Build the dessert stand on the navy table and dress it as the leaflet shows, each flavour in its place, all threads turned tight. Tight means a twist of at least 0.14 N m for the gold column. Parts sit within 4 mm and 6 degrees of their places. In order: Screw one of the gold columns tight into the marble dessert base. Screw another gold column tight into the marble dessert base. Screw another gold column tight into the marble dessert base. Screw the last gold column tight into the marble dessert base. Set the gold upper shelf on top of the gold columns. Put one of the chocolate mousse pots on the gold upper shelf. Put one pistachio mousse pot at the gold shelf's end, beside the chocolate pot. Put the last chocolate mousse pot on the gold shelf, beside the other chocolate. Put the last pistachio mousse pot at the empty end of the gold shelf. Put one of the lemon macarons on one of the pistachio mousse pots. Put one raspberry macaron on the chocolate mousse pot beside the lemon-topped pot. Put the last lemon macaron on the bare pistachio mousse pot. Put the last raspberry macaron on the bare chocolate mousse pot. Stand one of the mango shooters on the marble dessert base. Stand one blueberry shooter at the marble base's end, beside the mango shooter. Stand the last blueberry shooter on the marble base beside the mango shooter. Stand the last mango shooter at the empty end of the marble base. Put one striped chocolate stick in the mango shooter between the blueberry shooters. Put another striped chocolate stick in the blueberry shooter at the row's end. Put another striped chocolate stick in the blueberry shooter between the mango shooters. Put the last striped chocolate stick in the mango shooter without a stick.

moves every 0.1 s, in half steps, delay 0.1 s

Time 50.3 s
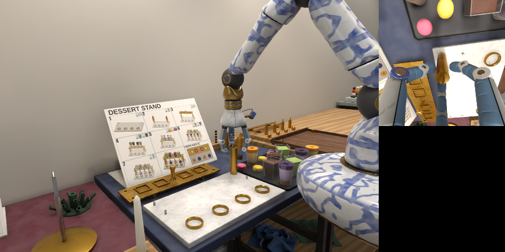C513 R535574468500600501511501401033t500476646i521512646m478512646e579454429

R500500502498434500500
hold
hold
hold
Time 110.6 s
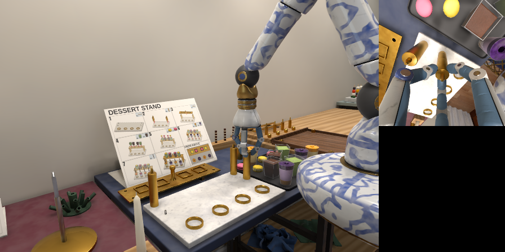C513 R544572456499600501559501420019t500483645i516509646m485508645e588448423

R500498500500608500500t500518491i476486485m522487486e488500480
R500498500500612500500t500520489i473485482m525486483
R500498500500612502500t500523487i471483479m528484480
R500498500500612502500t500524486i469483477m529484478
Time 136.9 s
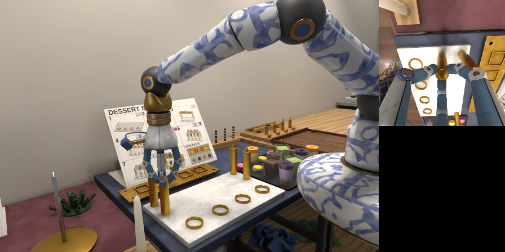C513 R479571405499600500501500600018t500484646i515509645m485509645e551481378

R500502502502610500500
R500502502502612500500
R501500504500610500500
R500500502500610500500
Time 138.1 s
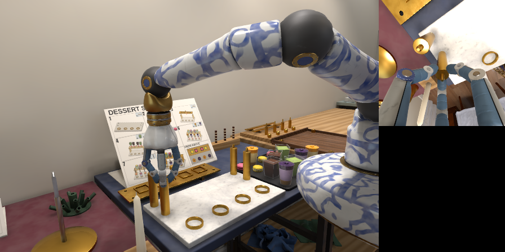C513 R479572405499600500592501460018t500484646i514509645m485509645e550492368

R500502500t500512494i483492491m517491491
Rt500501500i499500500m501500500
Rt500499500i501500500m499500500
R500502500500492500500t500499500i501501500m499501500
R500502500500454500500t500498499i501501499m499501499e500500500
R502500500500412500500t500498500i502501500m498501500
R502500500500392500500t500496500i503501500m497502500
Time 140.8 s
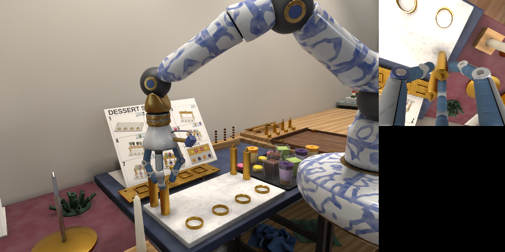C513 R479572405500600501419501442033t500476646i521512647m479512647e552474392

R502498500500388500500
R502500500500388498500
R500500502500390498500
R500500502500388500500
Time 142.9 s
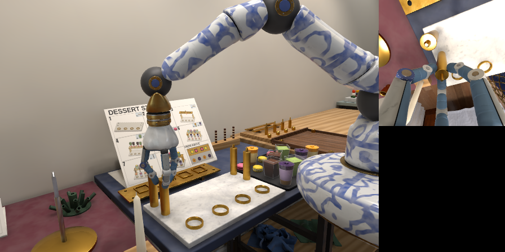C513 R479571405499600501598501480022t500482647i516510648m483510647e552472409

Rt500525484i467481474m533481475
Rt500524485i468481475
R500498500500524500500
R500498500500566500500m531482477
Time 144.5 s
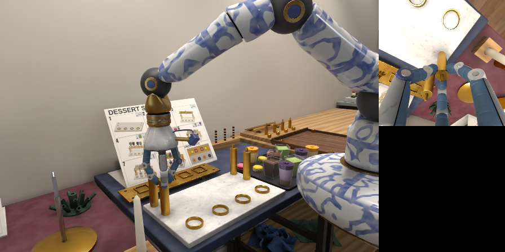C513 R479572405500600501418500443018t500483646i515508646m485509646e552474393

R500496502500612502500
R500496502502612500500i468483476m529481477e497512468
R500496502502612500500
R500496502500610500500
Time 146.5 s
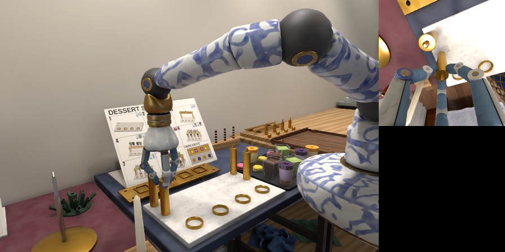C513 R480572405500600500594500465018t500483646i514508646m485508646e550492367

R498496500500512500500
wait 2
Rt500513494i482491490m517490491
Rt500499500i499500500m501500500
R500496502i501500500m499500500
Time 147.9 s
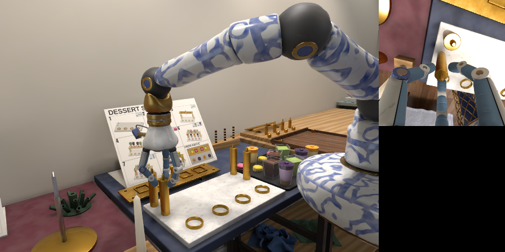C513 R479572405499600501588500548030t500478646i520511646m480512646e550488371

R502498500500388500500e502482518
R500500500500388500500
R500500500500388500500
R500498502500388498500
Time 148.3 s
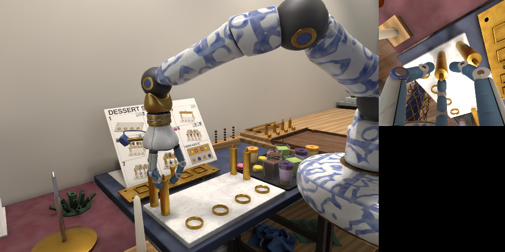C513 R479572405499600501525500597032t500476646i521512646m479512646e551483375

R500498502500388498500
R500500500500390500500e502486520
R500500500500388500500
R500498500500388500500
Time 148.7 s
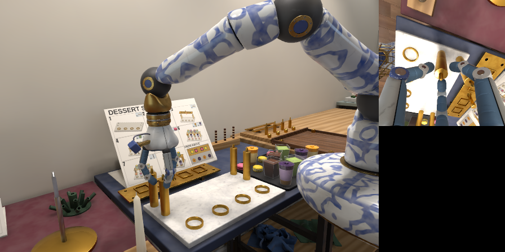C513 R479572405499600501447499585032t500476646i521512646m479512646e551480381

R500498500500388500500
R502500500500390498500
R502500500500388498500e501490524
R500498500500388500500
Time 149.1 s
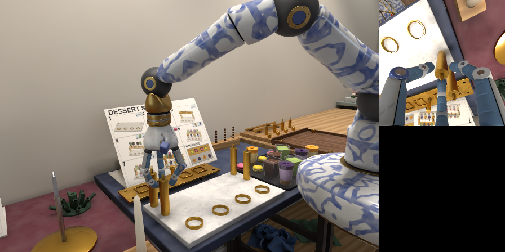C513 R479572405499600501402499521032t500476646i521512646m479512646e552476386

R500498500500390500500
R500500500500388498500
R500500500500390498500e499494525
R500498500500390500500
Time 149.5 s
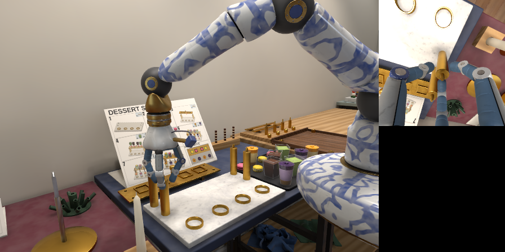C513 R479572405499600501418500443032t500476646i521512646m479512646e552474392

R500498500500388500500
R500500502500388498500
R500500500500388498500e499498527
R500500498498388498500
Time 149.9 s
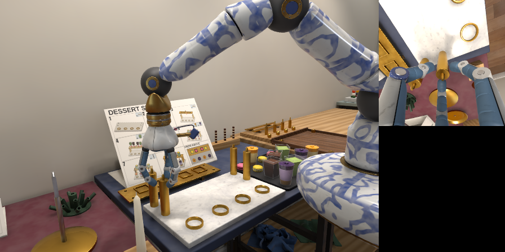C513 R479572406499600501484501401032t500476646i521512646m479512646e552473398

R500498500498390500500
R500498502500388500500
R502498500500390500500e501498522
R500500500500390500500
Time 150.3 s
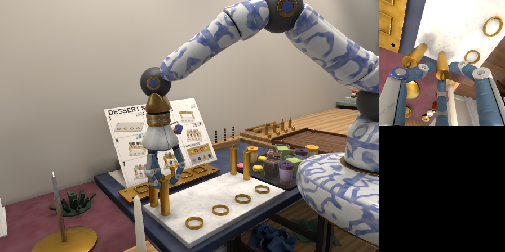C513 R479572406500600501560501420032t500476646i521512646m479512646e552472404

R500500500498396500500
R500500500498432500500
R500500500500474500500
hold
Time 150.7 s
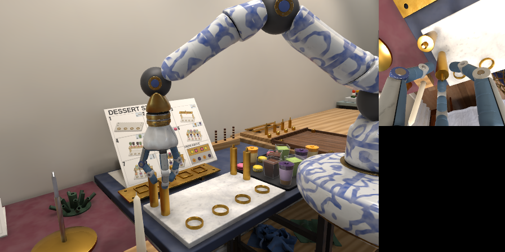C513 R479572405499600500597501476032t500476646i521512646m479512646e552472409

hold
Rt500503500i496498500m504498500
hold
Rt500503500i496498500
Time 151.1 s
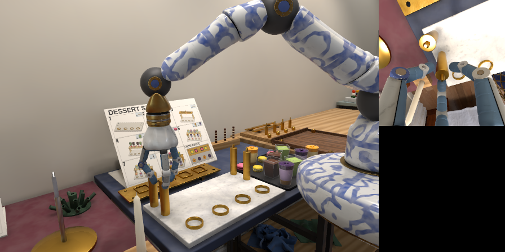C513 R479572405499600501598501478030t500477646i520511646m481511646e552473409

Rt500503500i496498500m504498500
Rt500503501i496498500m504498500
Rt500503501i496498500m499500500
Rt500504501i501500500m499500500
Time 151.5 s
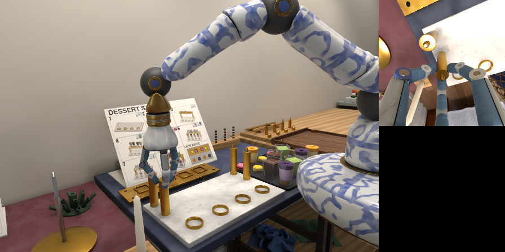C513 R479572405499600501597501478023t500481646i517510647m483510647e552472409

Rt500501499i498499499m503498499
Rt500510495i486492492m516491492
Rt500519489i474485483m527485483
Ri474485483m526485483
Rt500517491i477487485m524487485
R500498500500524500500
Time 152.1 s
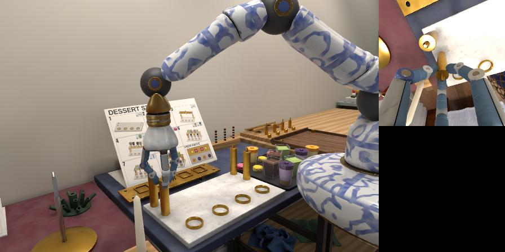C513 R479572405499600501597501478019t500483646i515508646m484509646e552473409

R500498500500566500500
R500498500500598500500e500498469
R500498500500610500500t500519490i473487483m526485483
R500498500502610502500t500522488i471485480m529483480
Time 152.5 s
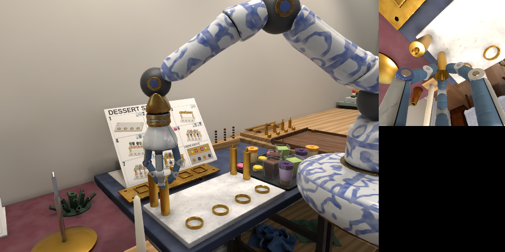C513 R479572405500600500581500441019t500483646i515508646m485509646e552472406

R500498500502610502500t500524486i468484477m531482477
R500498500500612500500
R500498500500610500500i467484476e500506469
R500498500500612500500m530481477
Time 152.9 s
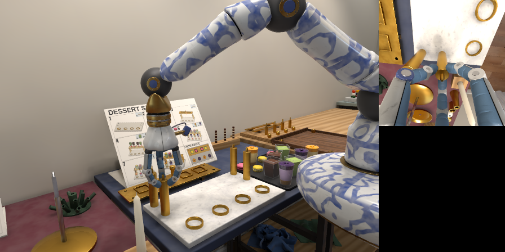C513 R479572405499600501514501401018t500484646i515508646m485510646e552472400

R500498500500612500500
R500498502500612500500
R498498500502610500500e499508467
R498498500502610500500
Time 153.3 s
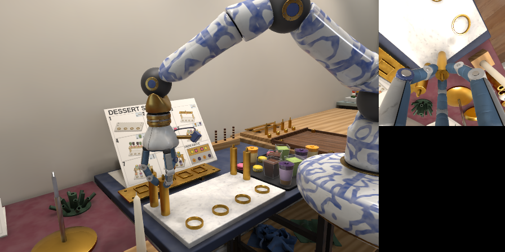C513 R479572405500600500430500428018t500484646i515508646m485509646e552474393

R498498500500610502500i467486476
R498498502500610502500
R498496502500610500500e499512467
R498496502502610500500
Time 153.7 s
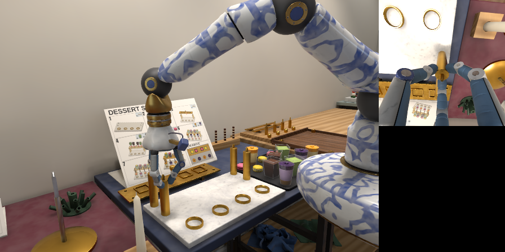C513 R479572405499600500400499499018t500483646i515508646m485509646e552476387

R498498502502610500500
R498498502500610502500
R498496502500612502500
R500496502500612502500e498518472
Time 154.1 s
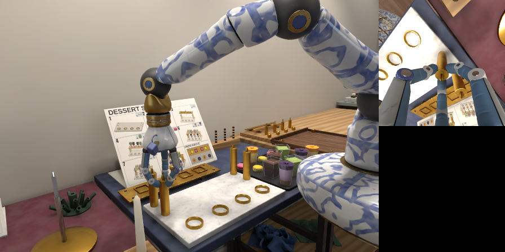C513 R479572405500600500423500564018t500483646i515508646m485509646e551478383

R500496502500612500500
R501496504502610500500
R501496504502610500500
R500496502500604500500
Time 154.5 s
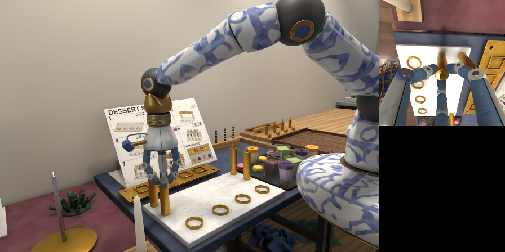C513 R479572405500600501502499600018t500483646i515508646m485509646e551483376

R500496502500596502500e498518478
R500496502500582502500
R500496502500574500500i467487477
R500496502500564500500
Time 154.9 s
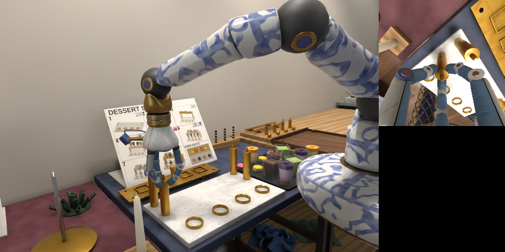C513 R479572405499600501558500581018t500484646i515508646m485509646e551485373

R500496502502560500500
R500496502500554500500
R500496502500550500500t500518490i473490483m525485483e500512488
R502496502500546500500t500519490
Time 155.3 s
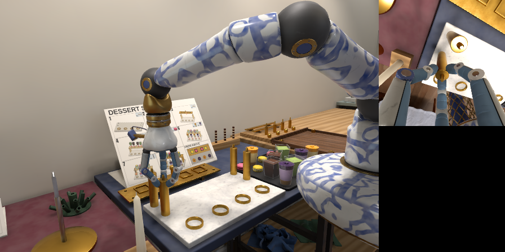C513 R479572405500600500589500545018t500484646i515508646m485509646e550488371

R502496502500544500500t500521488i470488480m528482479
R500496502500540500500t500524486i466487476m530480476
R500496502500538500500
R500496502500534502500t500523486
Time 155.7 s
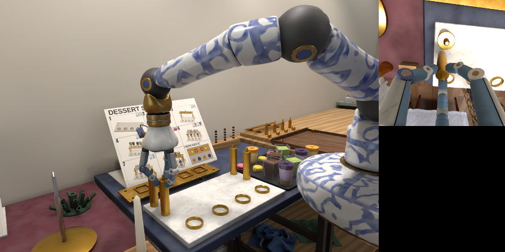C513 R479572405500600500598500519018t500484646i516507646m486511646e550490370

R502496502500534502500i465489476m529478476
R502496502500534500500
R500496502500534500500
R500496502500534500500i464491476m527476476
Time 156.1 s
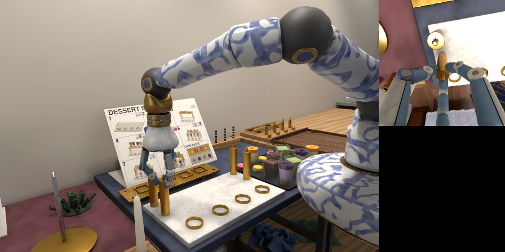C513 R479572405499600500600501495018t500484645i516506646m487512646e550490369

R502496502500534500500e498512492
R502496500500534500500i463493476m526473476
R502496500502534500500
R502496500500528500500i463496476m525471475
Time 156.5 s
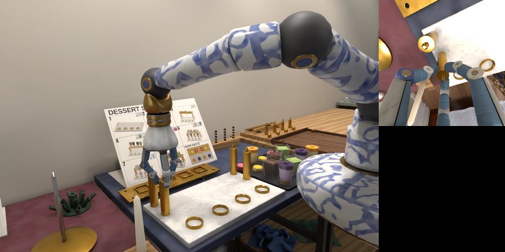C513 R479572405499600500596501472018t500485645i516504646m488514646e550492367

Rt501522487i462496476m524470476
Rt501522487i462498477m523468476
hold
Rt501522487i463500477m523467475
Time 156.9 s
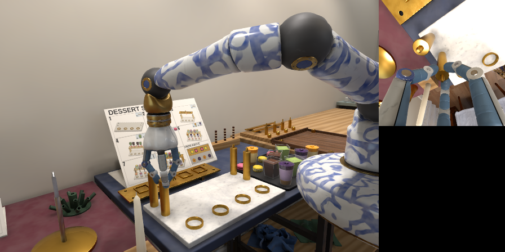C513 R479572406499600500592501461018t500485645i515503646m488515646e550493367

R500496498500496500500t500512494i480496489m513481490
R500496498500488500500t500499500i500499500m501500500
R502496498500478500500i501500500m500501500
R502496498500468500500t500499500i501501500m499501500
R500498500502458500500t500499499i500502499m499501499
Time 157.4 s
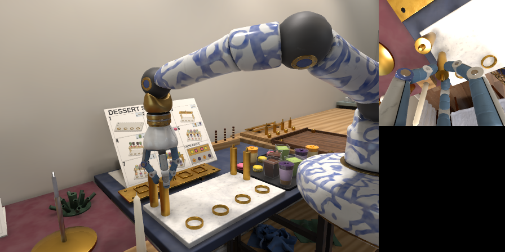C513 R479572405499600500595501469022t500482646i518503646m487516647e550492368

R500500500502450500500t500498499i501502499m498501499
R500500500500458500500t500494500i504506500m495499500
R502498500500478500500t500494501i504507500m494498500
Rt500496502i503506501m495497501
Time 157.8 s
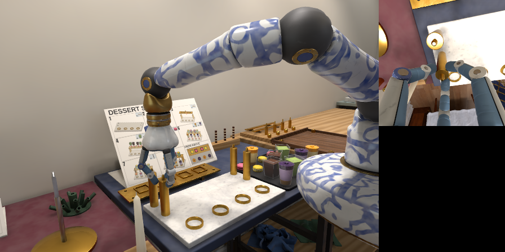C513 R479572405499600501600501499026t500480645i519506646m485517646e550490369

R500500500t500499501i501503501m497497500
hold
R500484502t500499500i501501500m498499500
R501456504500498500500m498500500e505486503
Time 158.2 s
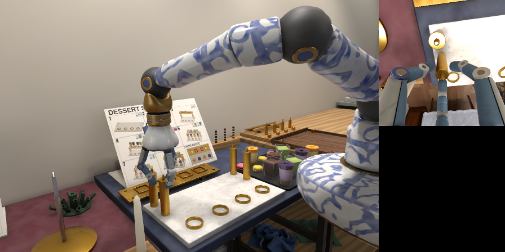C513 R479572405499600501600501502033t500476647i522512647m480513646e550490369

R502434518500492500500e506478511
R501430536500484500500t500499500
R502436561498468498500
R503450583498448498500
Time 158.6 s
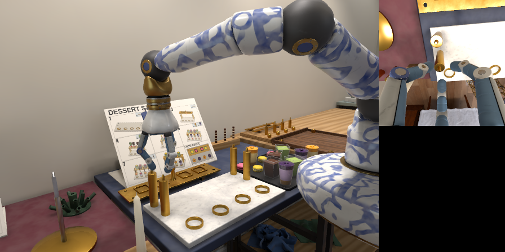C513 R480559411499600501599501510036t500474647i523513647m478513647e551484374

R504466597500432500500
R505482601500424500500
R505494601500420500500
R503506604500416500500e480504572
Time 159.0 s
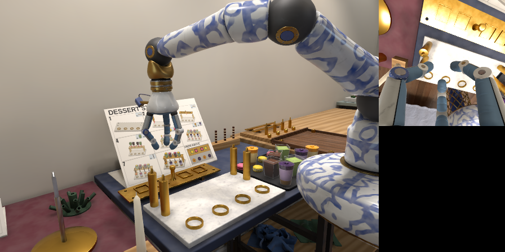C513 R480553428500600500587500550036t500474647i523513647m478513647e549480385

R503518602500420500500
R504534597500428500500
R504554587500444500500
R504572567500462502500
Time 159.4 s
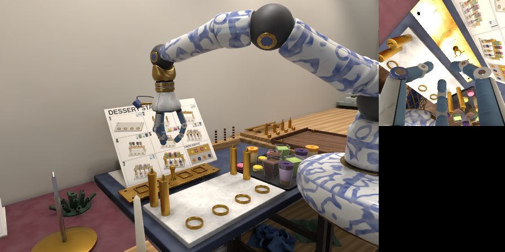C513 R481556449500600500546500589036t500474647i523513647m478513647e545483401

R503582542500478502500
R502580522500490502500
R502560510
R500528502
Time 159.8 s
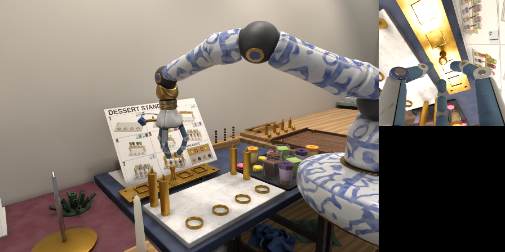C513 R481572459500600500527500596036t500474647i523513647m478513647e541490409

hold
hold
hold
hold
R500516500502498500500e494512493
